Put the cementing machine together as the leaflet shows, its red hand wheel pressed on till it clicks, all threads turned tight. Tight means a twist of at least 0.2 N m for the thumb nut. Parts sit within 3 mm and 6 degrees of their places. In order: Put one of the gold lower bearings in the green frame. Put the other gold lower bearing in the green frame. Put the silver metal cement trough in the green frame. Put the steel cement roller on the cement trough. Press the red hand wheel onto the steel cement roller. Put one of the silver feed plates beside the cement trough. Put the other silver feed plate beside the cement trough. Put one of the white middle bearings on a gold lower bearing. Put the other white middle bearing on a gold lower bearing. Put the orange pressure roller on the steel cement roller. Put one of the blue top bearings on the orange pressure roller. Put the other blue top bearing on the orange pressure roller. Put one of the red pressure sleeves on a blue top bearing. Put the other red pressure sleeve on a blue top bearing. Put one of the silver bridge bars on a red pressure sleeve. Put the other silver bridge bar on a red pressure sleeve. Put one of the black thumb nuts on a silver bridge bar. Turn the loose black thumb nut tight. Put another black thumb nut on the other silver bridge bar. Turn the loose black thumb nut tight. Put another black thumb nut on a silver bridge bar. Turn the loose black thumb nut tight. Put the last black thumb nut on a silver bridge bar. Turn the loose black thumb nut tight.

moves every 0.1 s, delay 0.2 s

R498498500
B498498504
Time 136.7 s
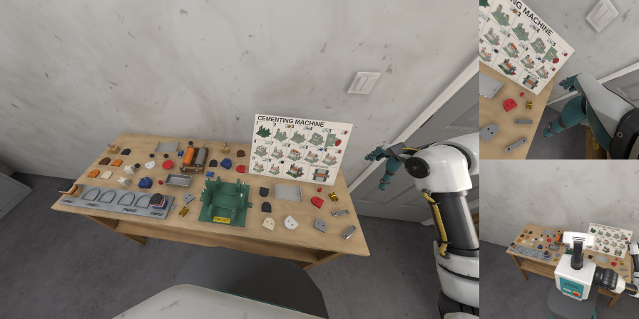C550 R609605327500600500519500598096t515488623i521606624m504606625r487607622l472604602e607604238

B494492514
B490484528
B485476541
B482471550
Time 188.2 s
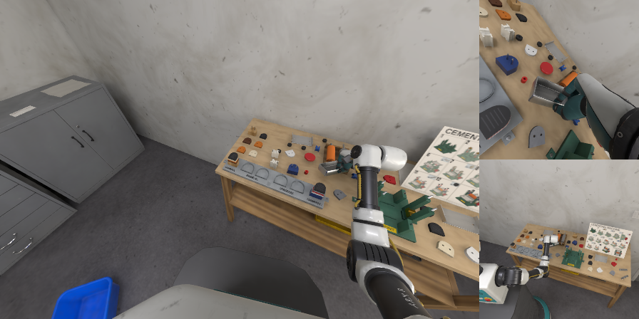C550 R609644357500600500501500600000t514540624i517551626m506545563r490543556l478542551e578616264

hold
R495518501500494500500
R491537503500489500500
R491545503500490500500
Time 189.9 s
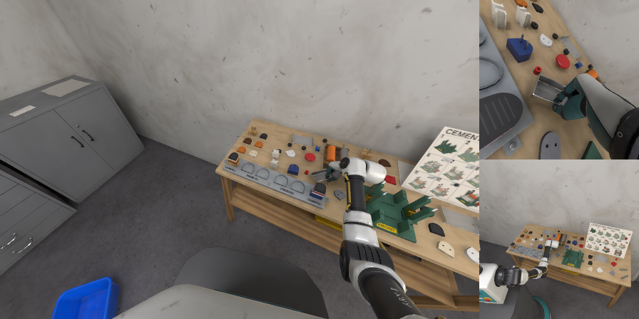C550 R607664359500600500490500600000t516539624i519551626m506545563r490543556l478542551e575618264

Rt500491500i498512499m500499505r500498504l500499504
Ri498510500m500498507r500499504l500499503
Rt500498500i498506500m500499505r500498507l501498506
R499497500m500500502l500499503
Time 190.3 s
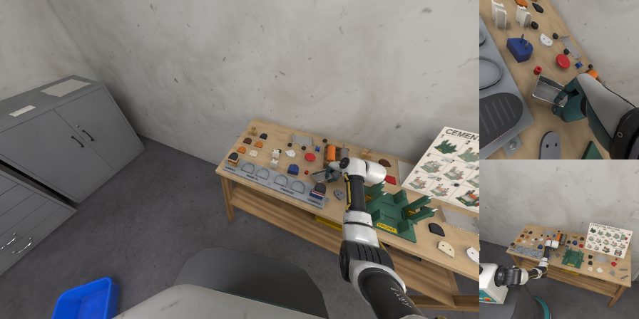C550 R607664359500600500490500600005t515532624i517559625m506544566r490542558l478541552e575618264

R499492500m500500502r500500504
R498485499r500500502l500500502
R499479499m500500502r500500502
R499475499m500500502
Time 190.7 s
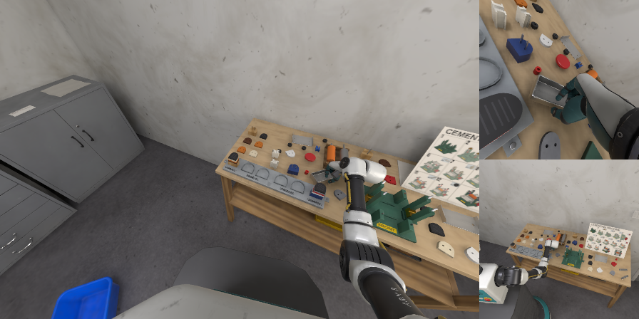C550 R607663359500600500490500600007t515531624i515563626m506543570r490541564l478540556e575618264

R499469499m500500502r500500502l501500502
R499466499m500500502
R499475499m500500502
Rm500501502
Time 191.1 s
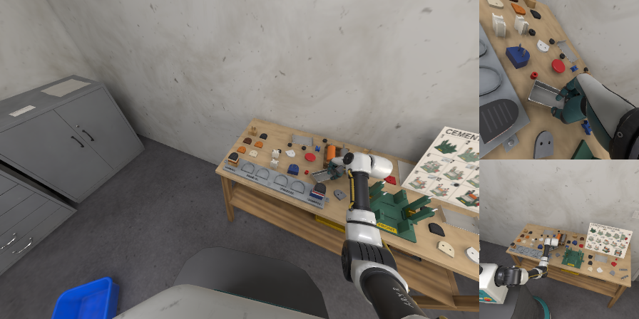C550 R607653359500600500490500600007t515531624i515563626m506543572r490541566l479539559e577617264

hold
hold
hold
hold
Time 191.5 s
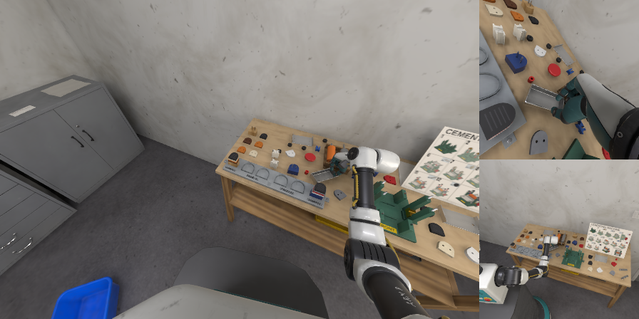C550 R607649359500600500490500600007t515531624i515563626m506544574r490541566l479539559e577617265

Rt500495501i500506501m500500504r500499501
Rt499482502i501520502m499502519r500496511l501498506
Rt500467502i503534501m497523542r498511540l501500525
Rt500464498i502533498m496554545r497544553l497523546
Rt501473496i505524496m499554530r497567541l491557539
Rm500540510r499550518l492563518
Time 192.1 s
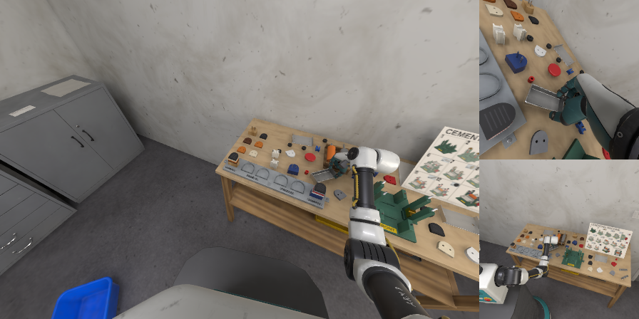C550 R607649359500600500490500600048t515508627i517589628m505553606r490541593l481537575e577617265

Rm501519500r500530500l496539500
Rr500511498l500515495
Rl500506497
hold
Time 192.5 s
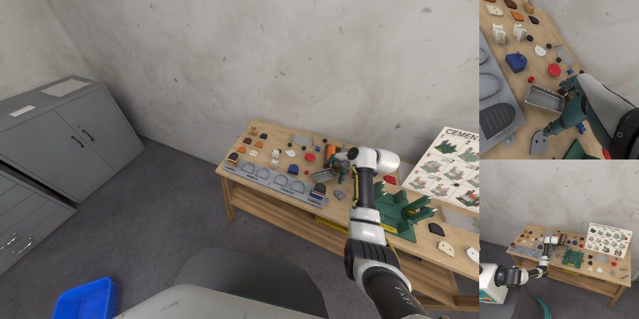C550 R607649359500600500490500600096t515489623i521604625m504604626r487602623l471599605e577617265

R499498500t500506501i500497500m500496500r500497500l500497502
R495499506t500510501i500489500m500488500r501488500l501492504
R490500514i500490500m500488500r500488500
R488501517t499507500i500497499m500495500r500495500l500497501
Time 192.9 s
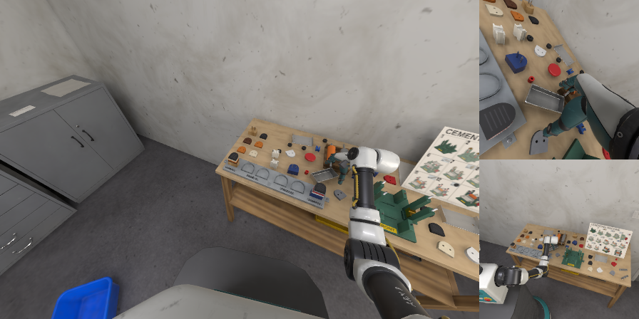C550 R607649359500600500490500600096t516491624i521601626m504604625r487605622l472601604e577616265

R490500515t499502500m500499500r500497500l500499501
R493499509t500502500i501500500m500498500
Ri500498500
hold
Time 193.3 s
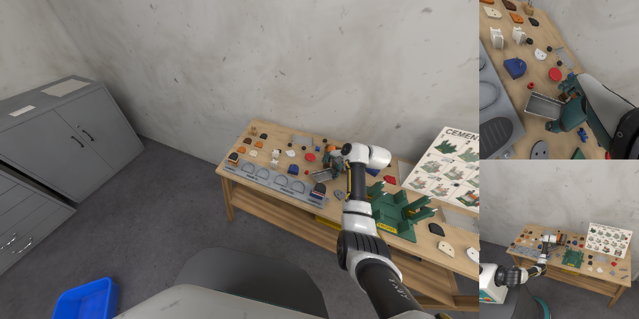C550 R604650365500600500490500600082t515499624i521596625m504596625r487595622l472594607e573614271

hold
R499499499
hold
hold
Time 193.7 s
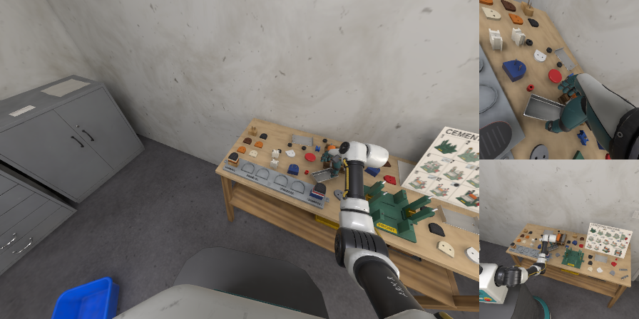C550 R603650365500600500490500600079t515500624i521594625m504593625r488594622l472595607e573614271

hold
R497504497500494500500
R496511495500488500500
R497516493499485499500
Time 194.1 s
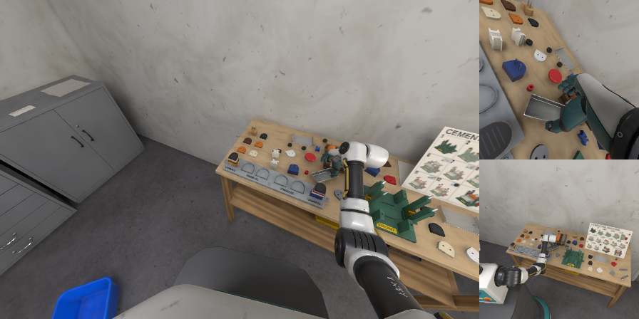C550 R603650365500600500490500599079t515500624i521593625m504593625r488594622l472595607e573614271

R497518494499486499500
R498519496500491500500
R498521498
R499519499
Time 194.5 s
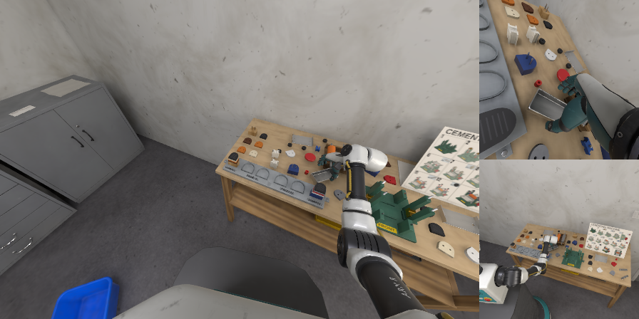C550 R602657363501600499472501596078t515500624i521593625m504593625r488594622l472595607e575614271

R499514499
R499507499
R499502499
hold
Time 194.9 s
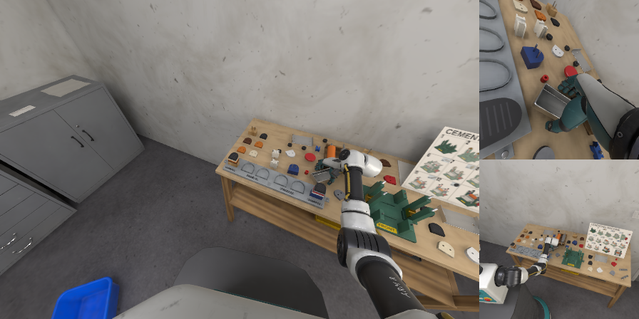C550 R602664363500600500470500595078t515500624i521593625m504593625r488594622l472595607e574614271

hold
hold
Rt500514500i500488500m500488500r500488500l500482502
hold
Rt500513500i500488500m500488500r500488500
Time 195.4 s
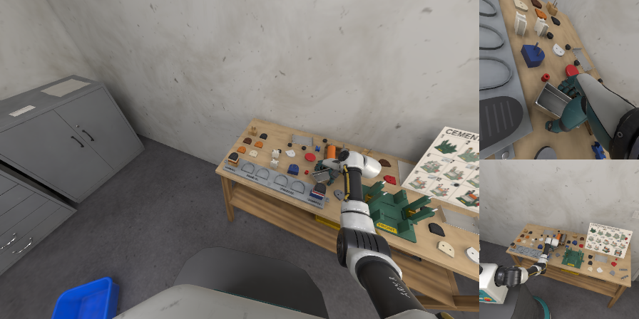C550 R602665363500600500470500595074t515502624i521591625m504591625r488592622l472591608e574614271

Rt499500500i501500500m500496500l500501500
Rt500507500i500497500m500499500r500496500l500503500
Rt501519498i500492499m500497499r500498500
Rt502531494i499485498m500494498r500497499
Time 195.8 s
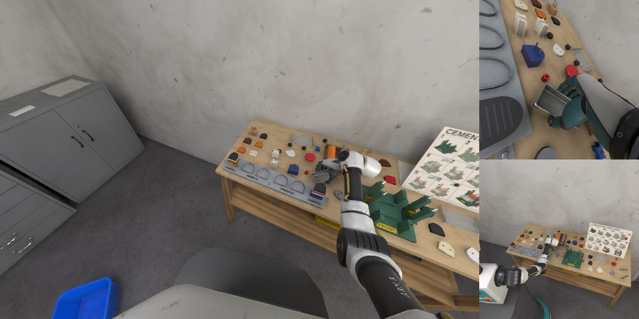C550 R602665363500600500470500595057t515511624i521583625m504582625r487581622l472580609e574614271

Rt502528495
Rt501529494i500483498m500490499l500497500
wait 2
R499488499
R499476499
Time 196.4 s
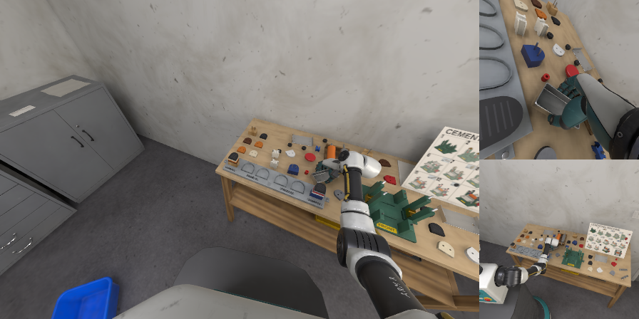C550 R602665363500600500470500595052t516514624i521581625m503581625r487581621l472578609e574614271

R501461498
R504451495500502500500
R511445490500505500500
R518443484500508500500
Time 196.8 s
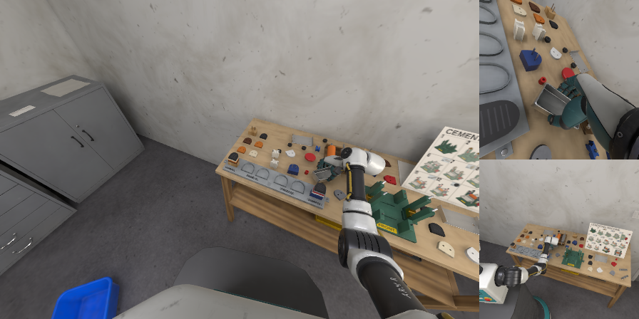C550 R603656363500600500470500596052t516514624i521581625m503581626r487581621l472578609e576614270

R525446479500510500500
R529449476500512500500
R533458472499514500500
R537466469500516500500
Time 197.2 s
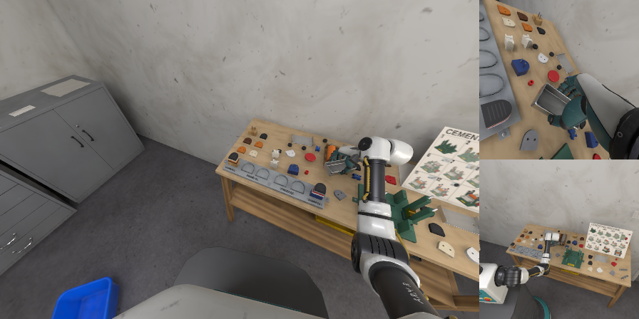C550 R611635357500600500481500598052t516514624i521581625m503581626r487581621l472578609e586612265

R542478466500519500500
R545487463500520500500
R547494462500521500500t500530493m501491498r501496500
R548497461500521500500
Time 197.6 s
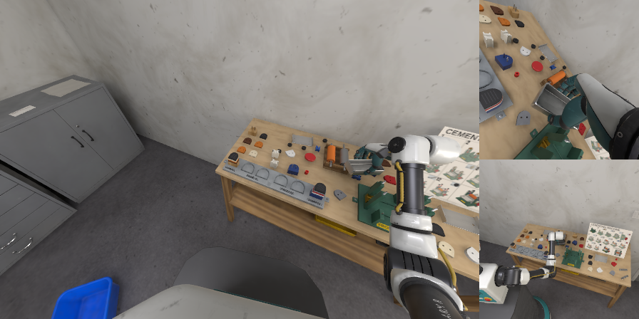C550 R626624345500600500504500600052t516514624i521581625m503581626r487581621l472578609e599607251

R547498462500520500500
R545498463500519499500
R537503469500516499500
R527509477500512499500
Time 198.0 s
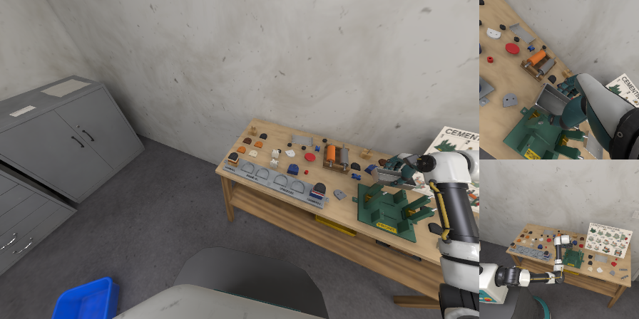C550 R644624331500600500531500595052t515514624i521581625m504581626r488582622l472578609e611598233

R514514487500507500500
R505514495
R499509500
hold
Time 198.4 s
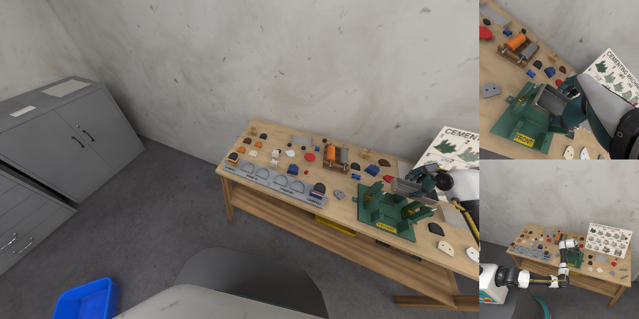C550 R654628323500600500544500590052t515514624i521581625m504581626r488582622l472578609e614595227

R499499500
hold
hold
hold
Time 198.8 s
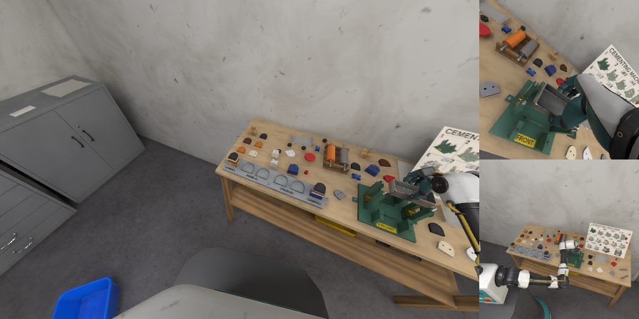C550 R654630323500600500544500590052t515514624i521581625m504581626r488582622l472578609e613596227

R498517500500499499500
R498536500501499498500
R497545499
R499537499
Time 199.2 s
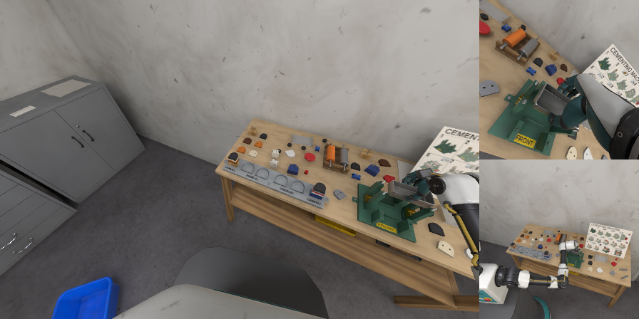C550 R654637323501600500543499590052t515514624i521581625m504581626r488582622l472578609e611600227

R499526499
R499518499
R499508500
hold
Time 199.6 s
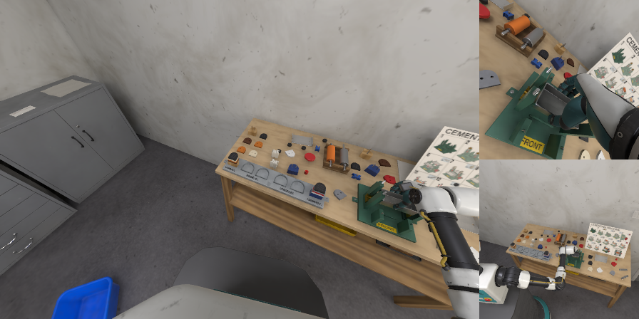C550 R654649323502600501543498590052t515514624i521581625m504581626r488582622l472578609e606606228

R498498500
hold
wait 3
R499498499500500501500
R500499499500500503500
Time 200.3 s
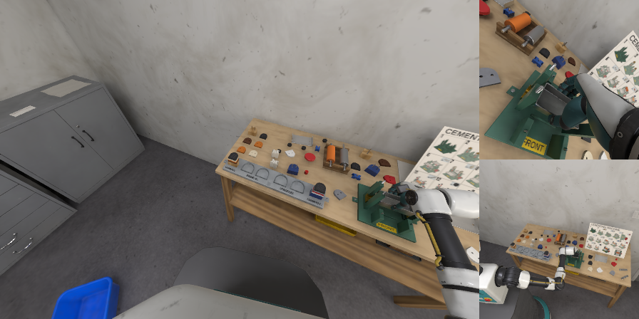C550 R653650323502600501543498590052t515514624i521581625m504581626r488582622l472578609e606606229

R500501499500500504500
R500502500
R499503500
R498502500
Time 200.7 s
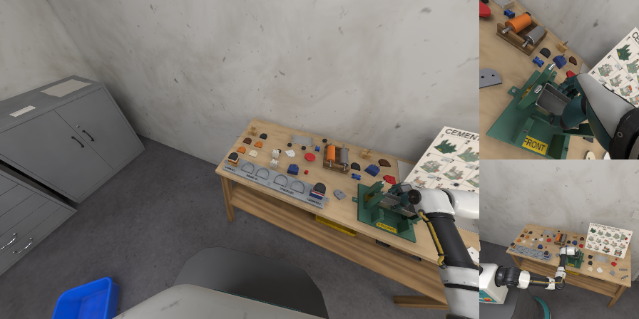C550 R654652323498600501543500590052t515514624i521581625m504581626r488582622l472578609e606606229

R498503499
R499503499
R499502499
hold
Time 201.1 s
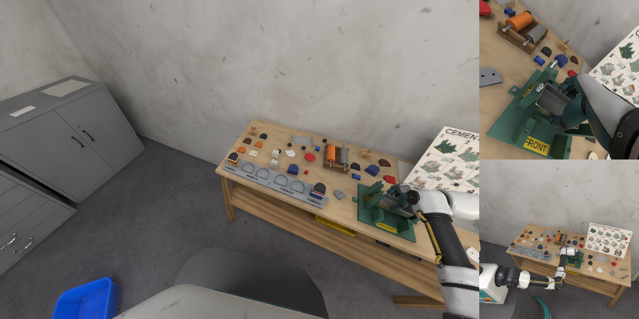C550 R654654323498600501543500590052t515514624i521581625m504581626r488582622l472578609e605607230

hold
Rt502529493i499484498r500496500
hold
R499499500
R500506501497500503500
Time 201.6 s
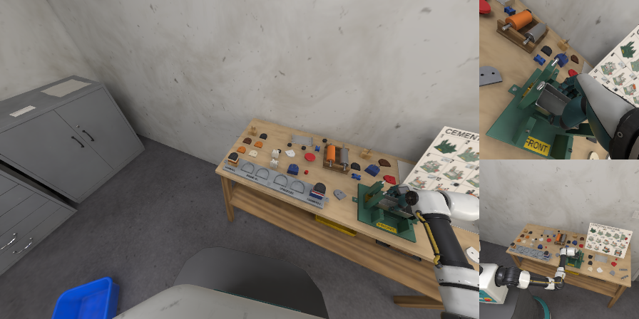C550 R654654323498600501543500590052t516514624i521581625m504581626r488582622l472578609e605607230

R500512501494500506500
R500513502493500507500
R499510502495500506500
R499504501497500504500
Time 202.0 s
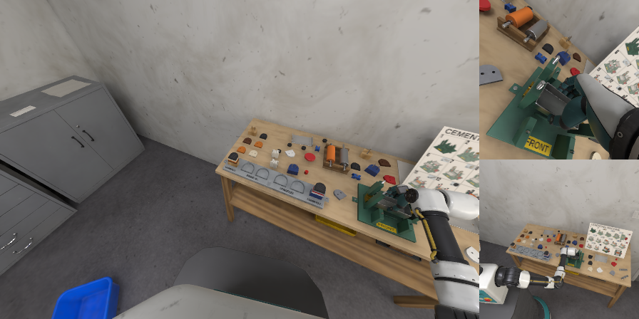C550 R654658323493600496543507590052t516514624i521581625m504581626r488581622l472578609e603608236

R499501499
R501499499
R503499500t500529494i500483498
R503499501
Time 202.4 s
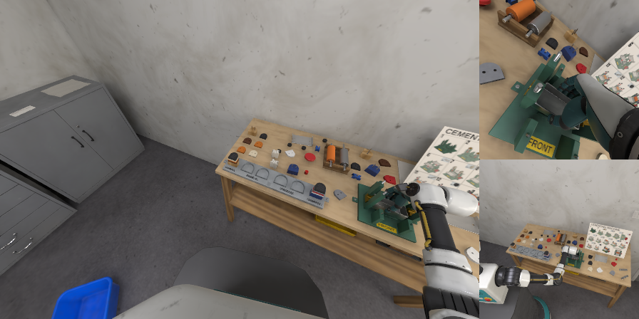C550 R654660323488599493543512590052t517514624i521582625m504581625r488581622l472578609e603608240

R501498500501500499500
R499500498504500495500
R497501496507500492500
R496501496507500492500t499530493i499485498
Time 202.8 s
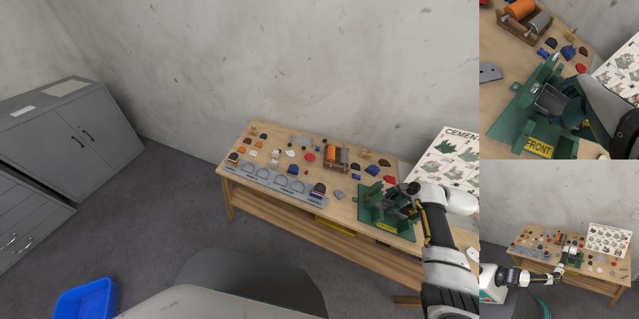C550 R655660323489599493543511590052t517514625i521581626m504581625r488581622l472578609e603608239

R496500497505500495500
R497499498
R498499499501500499500
hold
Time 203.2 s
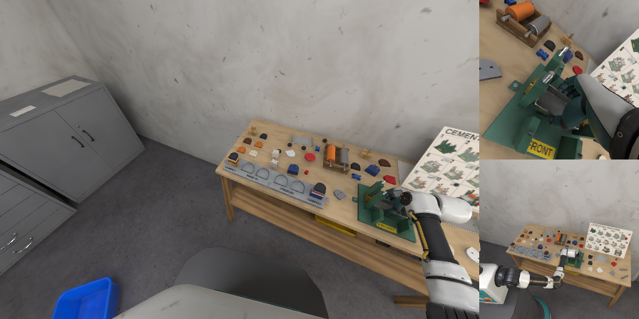C550 R654661323497600501543500590052t516514624i521581626m504581625r488581622l472578609e602610232

hold
hold
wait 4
R500499500t500515498i500492499m500495499r500498500
Rt501500500i500499500m500499500r500499500
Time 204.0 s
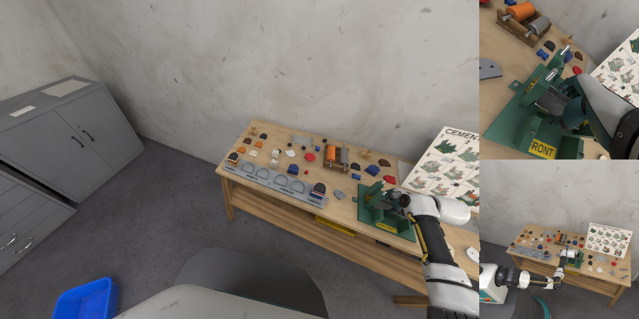C550 R654662323498600501543500590052t515514624i521581626m504581625r488581622l472578609e602610232

Rt500498500i500502500m500502500r500502500l500502500
R499498499t499496500i500504500m500504500r500505500l500505500
Rt499492500i500508500m500509500r500509500l500512500
Rm500506500r500505500l501508500
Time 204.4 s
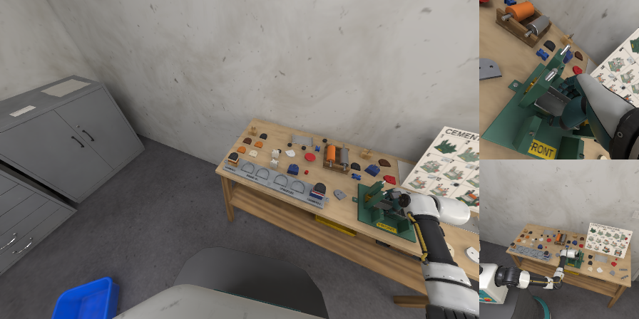C550 R654662323498600501543500590058t516511624i521583626m504583625r488583622l472580609e602610232

Rt500496500i500502500m500502500
Rt500501500l501501500
R499493500
R499485499
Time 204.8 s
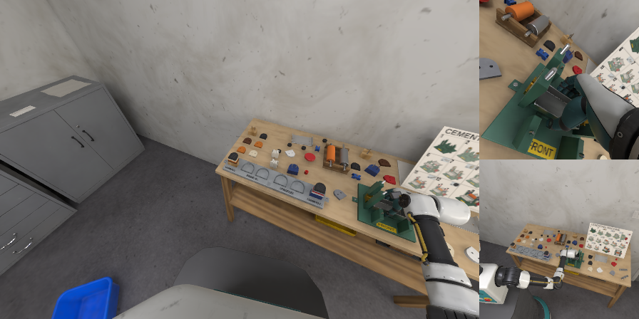C550 R654662323498600501543500590069t515505625i521588626m504588625r488588622l473588609e602610232

R499474499
R498465499
R499455500
R499447500
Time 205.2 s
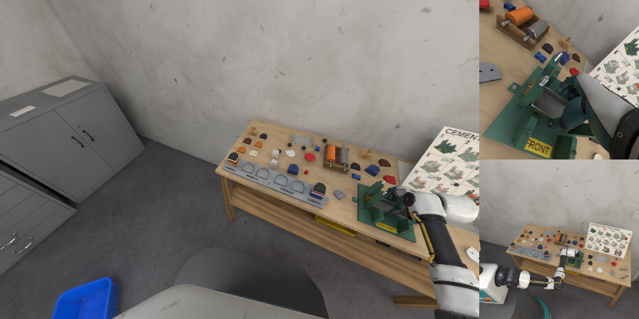C550 R654654323498600501543500590067t515506625i521588626m504588625r488588622l473590609e605607230

R499441500
R498439500
R496448501500497500500
R493463503500491500500
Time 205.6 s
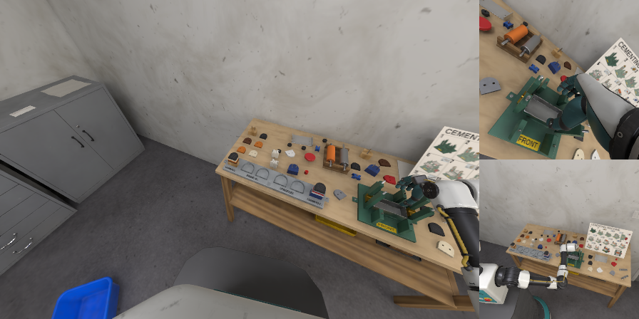C550 R654633323498600501543500590067t515506625i521587626m504588625r488588622l473590609e613597227

R491479503500485500500
R491488503500481500500
R492492503500480500500
R491494504500480500500
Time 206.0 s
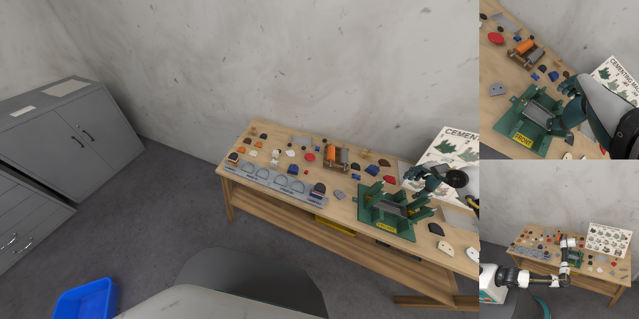C550 R651623324498600501527500596067t515506625i521587626m504588625r488588622l473590609e617590227

R490495504500480499500
R489495504500480499500
R490494504500480500500
R490494504500479500500
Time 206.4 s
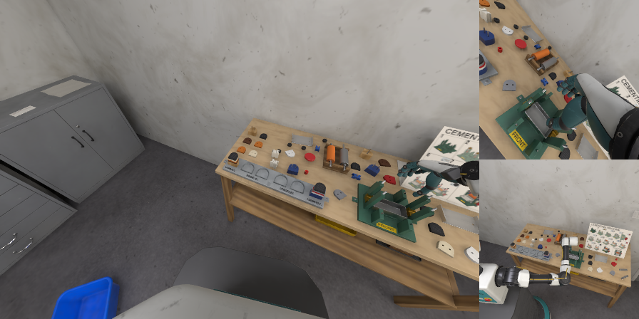C550 R648622326499600500501500600067t515506625i521587626m504588625r488588622l473590609e617590230

R491495503500483500500
hold
R497498500
R498499499500500500500
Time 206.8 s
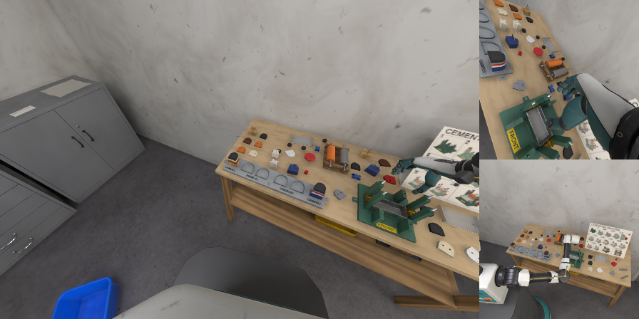C550 R645620327499600500479500598067t515506625i521587626m504588625r488588622l473590609e616590235

R499498499
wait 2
B501494506
B503483517
B505472530
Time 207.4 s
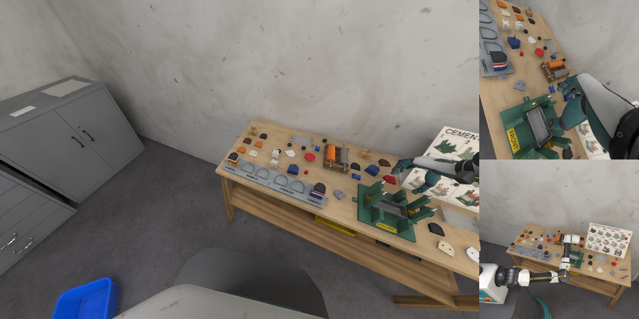C550 R646620327499600500479500598067t515506625i521587626m504588625r488588622l473590609e617590236

B507463539
B509456546
B510453549
B510454548
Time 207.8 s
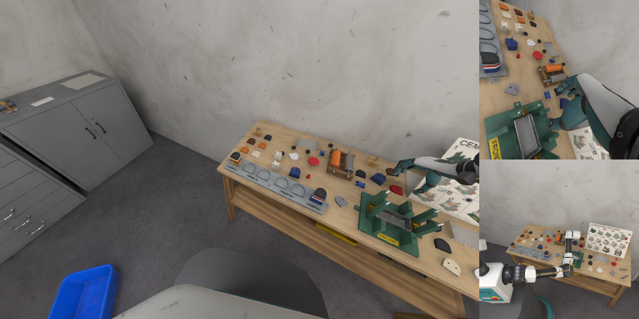C550 R647621327499600500479500598067t515506625i521587626m504588625r488588622l473590609e617590236

B509459544
B507466536
R495497500 B504476525
B502488513
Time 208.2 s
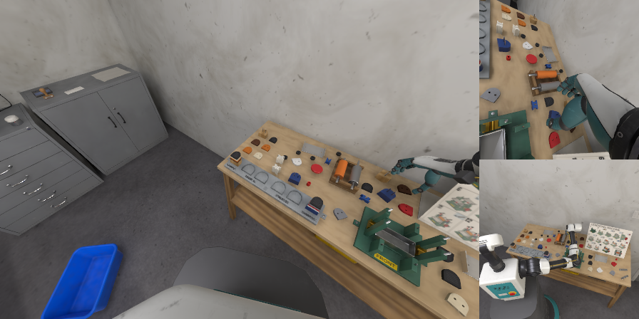C550 R645621327499600500479500598067t515506625i521587626m504588625r488588622l473590609e614590235

B500494507
B499491511
B499481520
B498472529
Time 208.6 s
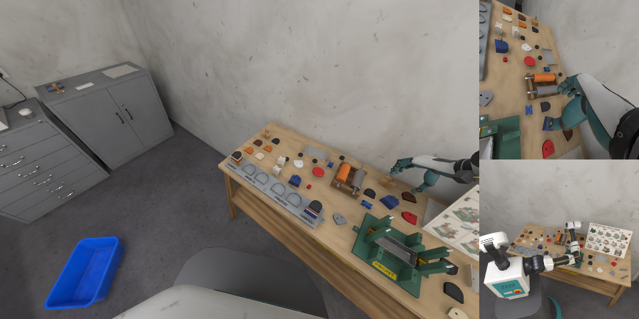C550 R645620327499600500479500598067t515506625i521587626m504588625r488588622l473590609e617590235

B498464536
B498460541
B498458543
B497459543
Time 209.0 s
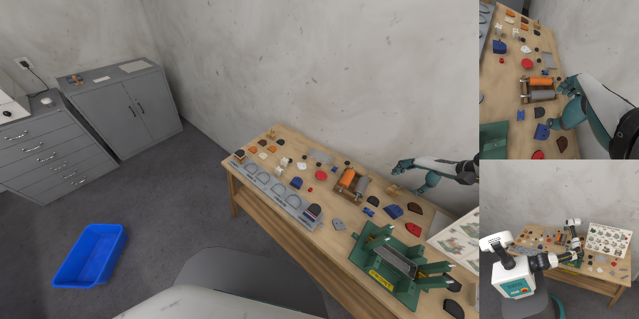C550 R646621327498600500479500598067t515506625i521587626m504588625r488588622l473590609e616590236

B497461541
B498467535
B499474528
B499482519
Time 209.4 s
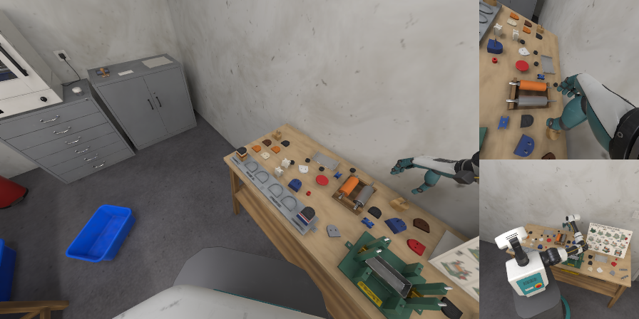C550 R645621327499600500479500598067t515506625i521587626m504588625r488588622l473590609e615590236

B499491509
hold
hold
hold
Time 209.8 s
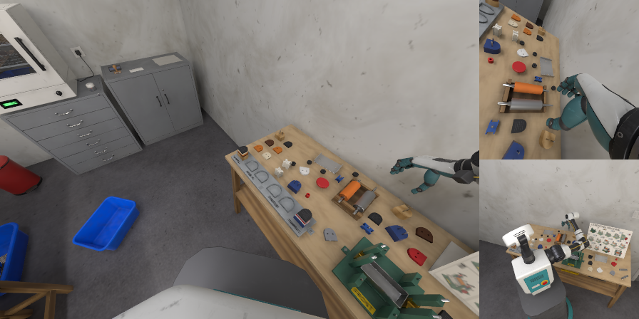C550 R644621327499600500479500598067t515506625i521587626m504588625r488588622l473590609e615591236

hold
hold
hold
hold
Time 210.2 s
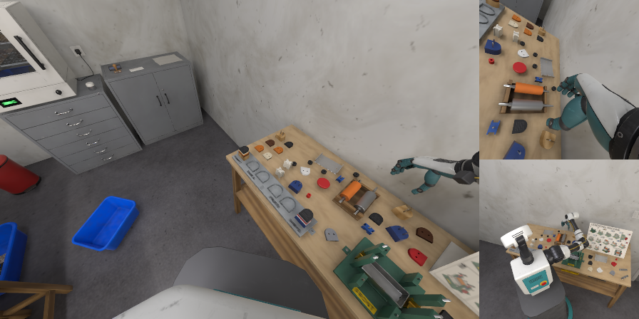C550 R646621327499600500479500598067t515506625i521587626m504588625r488588622l473590609e616590236

hold
hold
hold
hold
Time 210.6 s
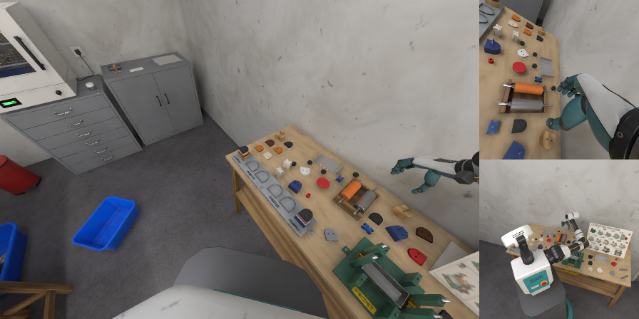C550 R645620327499600500479500598067t515506625i521587626m504588625r488588622l473590609e616590236

R495515501500493500500t500504500i500496500m500495500r500496500l500496500
R491531503500485499500
R488542504500480499500t500504500i500496500m500495500r500496500l500497500
R489541504500480499500t500504500i500496500m500495500r500495500l500496500
R489538503500481500500t500504500i500496500
